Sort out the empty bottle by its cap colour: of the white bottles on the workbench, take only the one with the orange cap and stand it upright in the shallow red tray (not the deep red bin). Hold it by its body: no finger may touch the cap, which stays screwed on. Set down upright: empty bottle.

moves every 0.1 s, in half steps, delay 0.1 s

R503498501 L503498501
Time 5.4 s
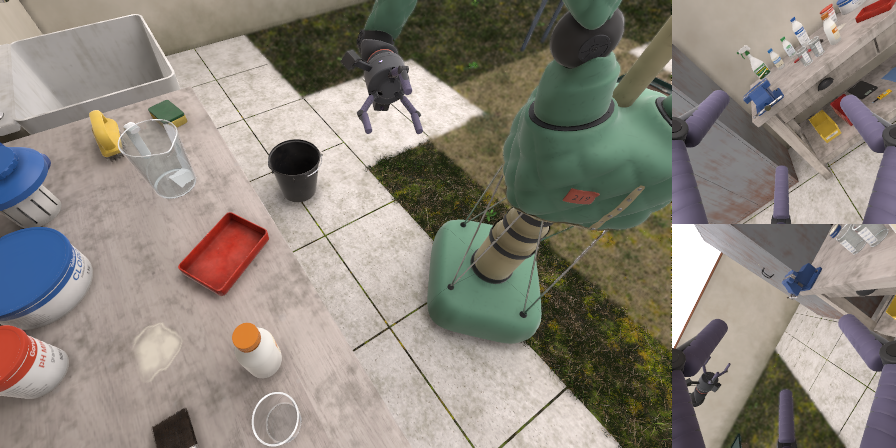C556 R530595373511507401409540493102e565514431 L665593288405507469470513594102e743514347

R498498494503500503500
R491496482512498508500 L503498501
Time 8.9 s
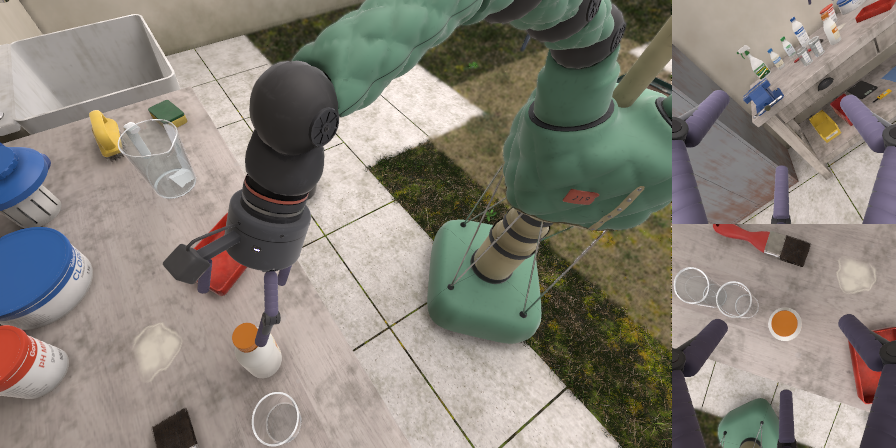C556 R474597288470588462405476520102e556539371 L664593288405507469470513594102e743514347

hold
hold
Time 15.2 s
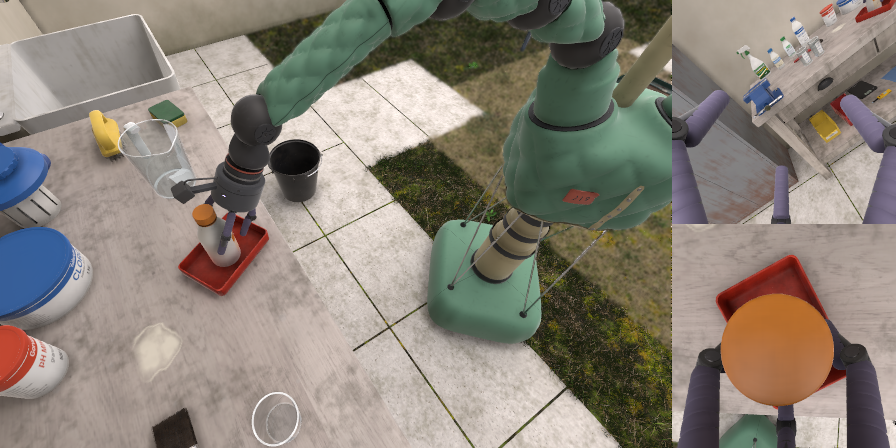C556 R447633337460587472415476546069e543547392 L665593288405507469470513594102e743514347

R503496501500500500517
hold
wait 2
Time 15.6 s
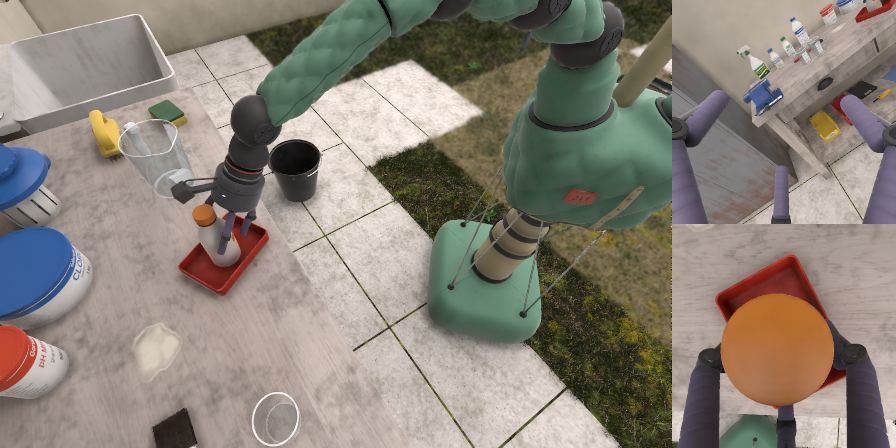C556 R447633337460587472415476546069e543547392 L665593288405507469470513594102e743514347

hold
hold
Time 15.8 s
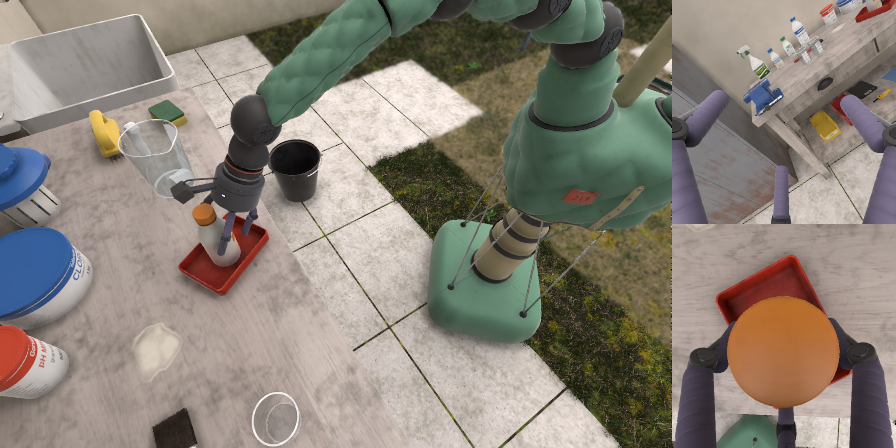C556 R447633337460587472415476546086e543547392 L665593288405507469470513594102e743514347

hold
hold
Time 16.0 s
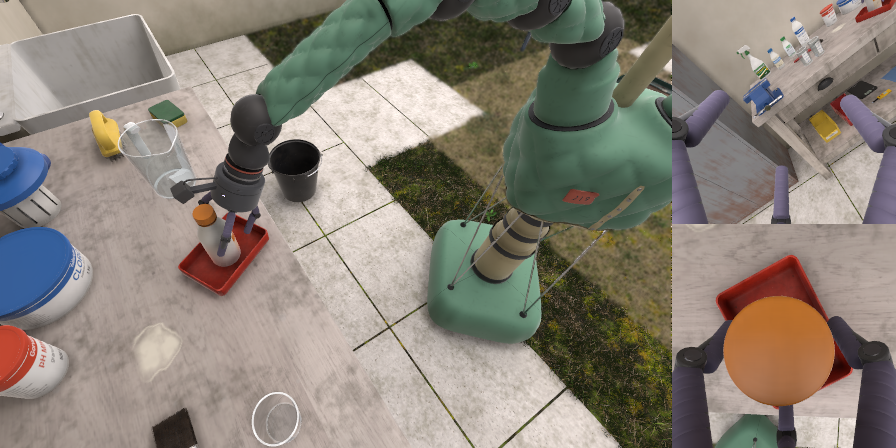C556 R447633337460587472415476546086e543547392 L665593288405507469470513594102e743514347

R505486502
R508466505
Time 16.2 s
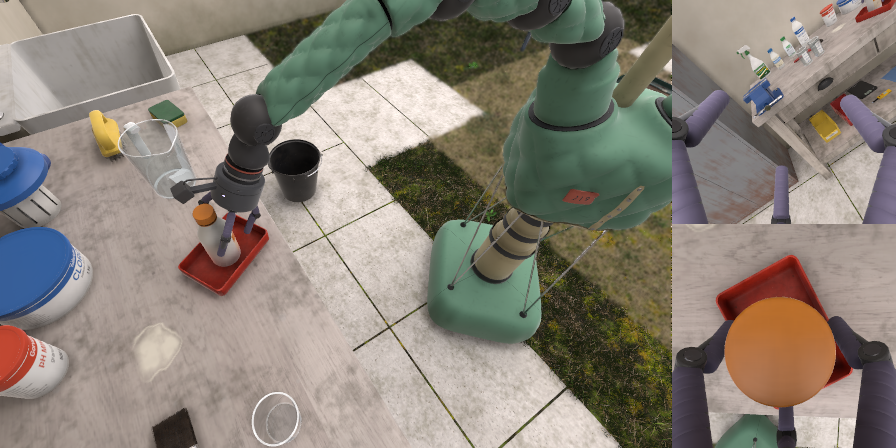C556 R447633337460587472415476546086e543547392 L665593288405507469470513594102e743514347

R514438509500500500510
R520410514
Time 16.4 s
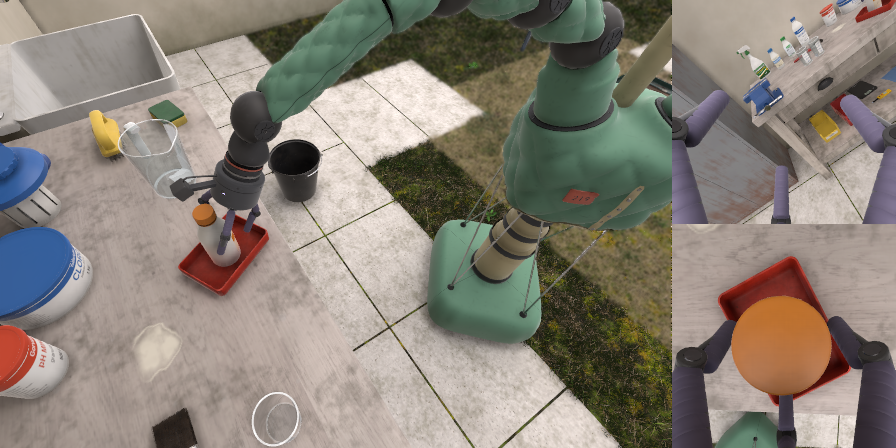C556 R448630337460587472415476546086e544544393 L665593288405507469470513594102e743514347

R527392520500500500516
R533380524
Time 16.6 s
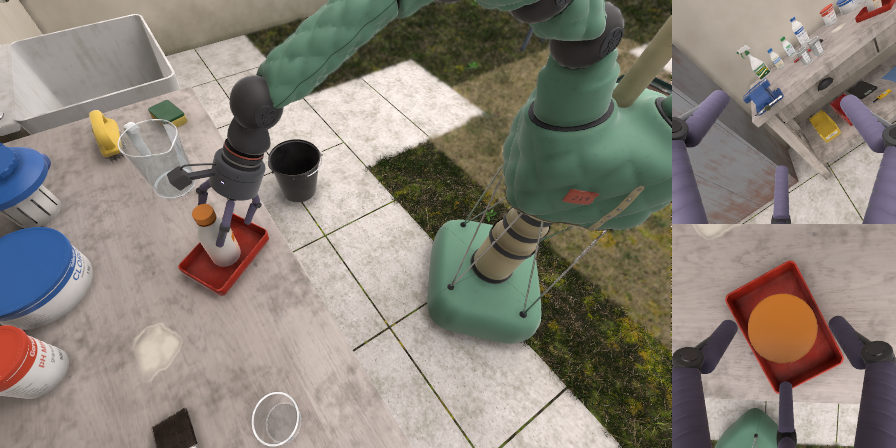C556 R449622338460587472415476546100e546538394 L665593288405507469470513594102e743514347

R538380526
R543382528
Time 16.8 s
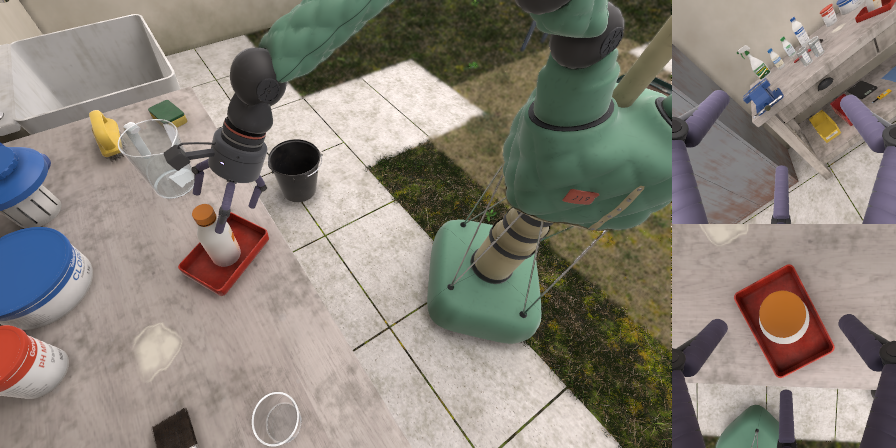C556 R452613340460587472415475546102e550531397 L665593288405507469470513594102e743514347

R541394529
R536410527
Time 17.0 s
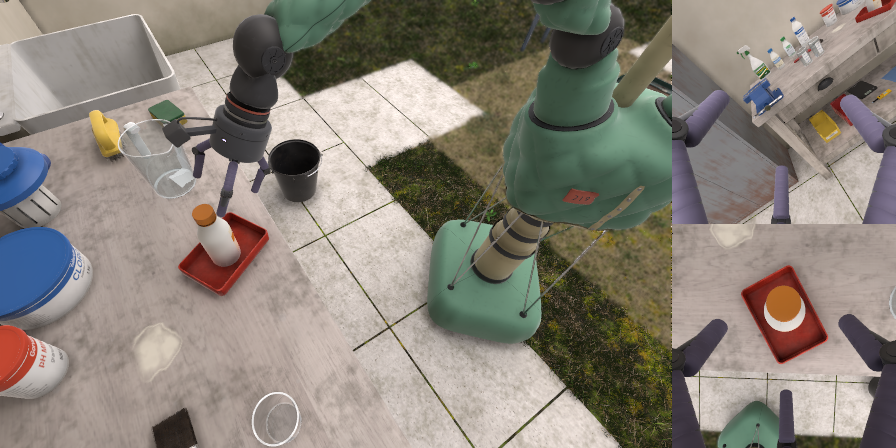C556 R455604342460587472415475546102e553525400 L665593288405507469470513594102e743514347

R527434520
R518460513 L503498501
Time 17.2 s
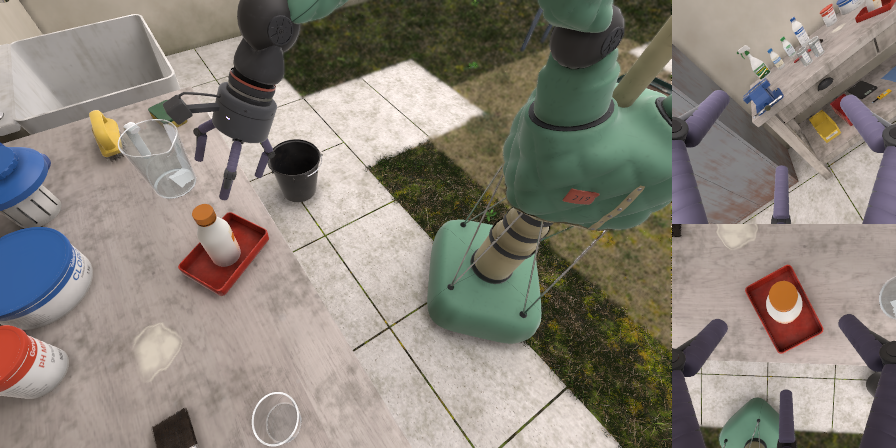C556 R457598344460587472415475546102e556521402 L665593288405507469470513594102e743514347

hold
hold
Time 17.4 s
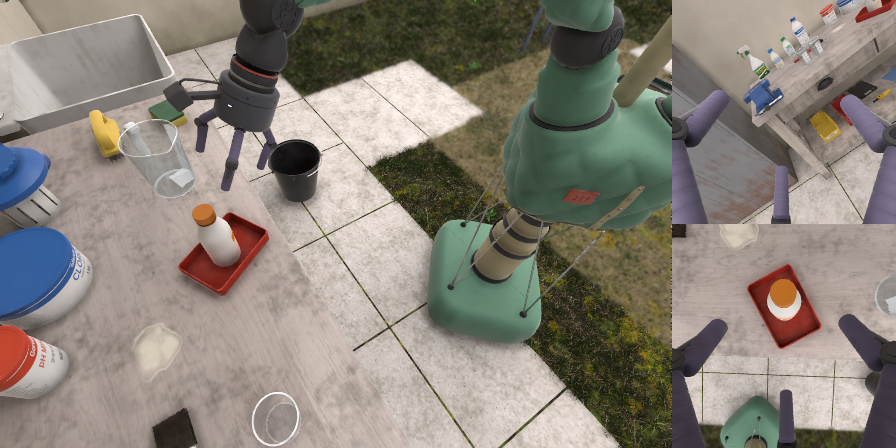C556 R458596345460587472415476546102e557520402 L665593288405507469470513594102e743514347

hold
hold
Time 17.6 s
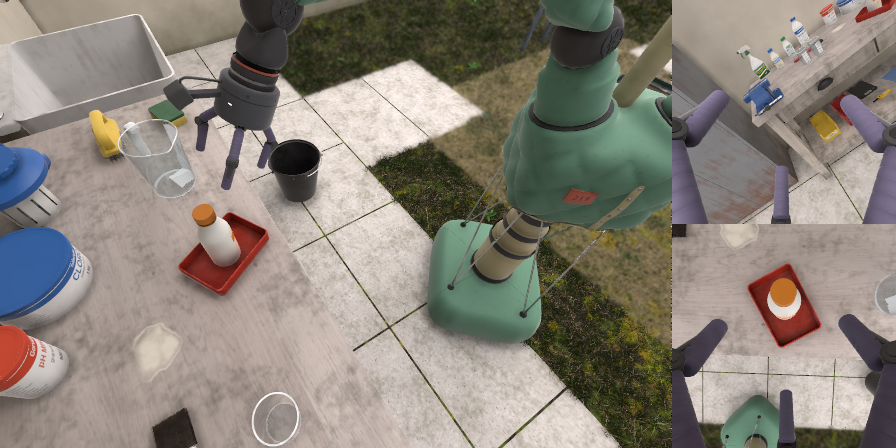C556 R458596345460587472415476546102e557519402 L665593288405507469470513594102e743514347

hold
R503498501
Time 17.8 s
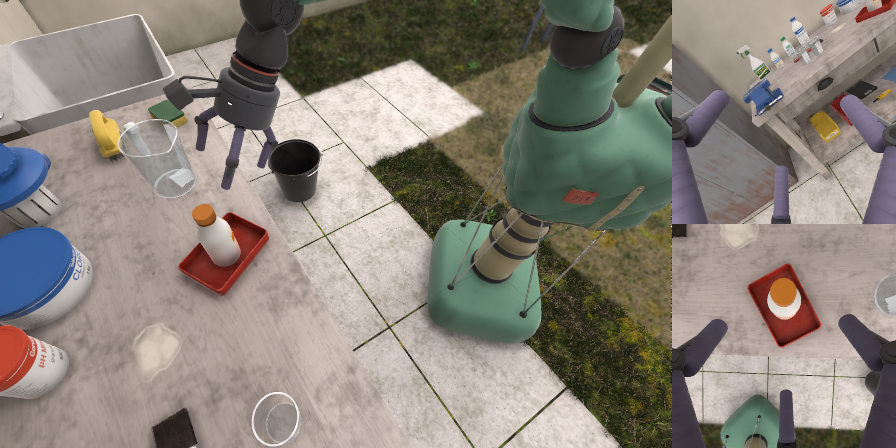C556 R458596345460587472415476546102e557519402 L665593288405507469470513594102e743514347

hold
hold
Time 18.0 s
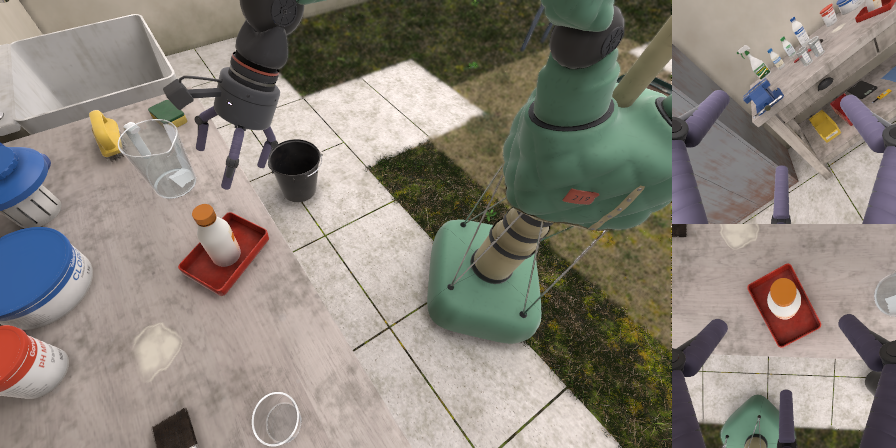C556 R458596345460587472415476546102e557519402 L665593288405507469470513594102e743514347

hold
hold
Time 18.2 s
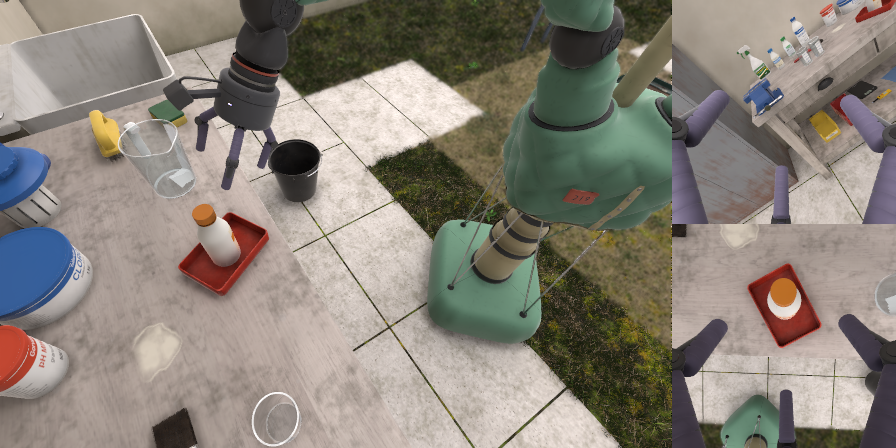C556 R458596345460587472415476546102e557519402 L665593288405507469470513594102e743514347

done
